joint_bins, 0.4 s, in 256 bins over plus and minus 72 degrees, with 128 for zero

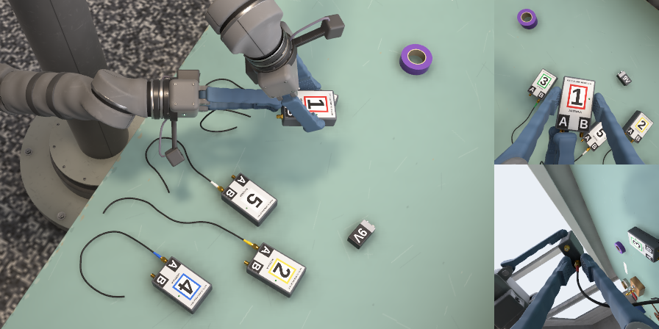R joints 10 3 -24 106 -143 43 65, 581 76 169, 65 75 -8, -34 19 -92, 16. L joints 93 17 -101 83 108 -112 -28, 632 111 174, 28 32 -91, 75 -66 0, 53. Camera 952 -343 1081, -31 31 -90, 69 72 1

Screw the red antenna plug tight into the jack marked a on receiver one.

142 149 103 128 114 105 89 32 128 128 128 128 128 128 128 90
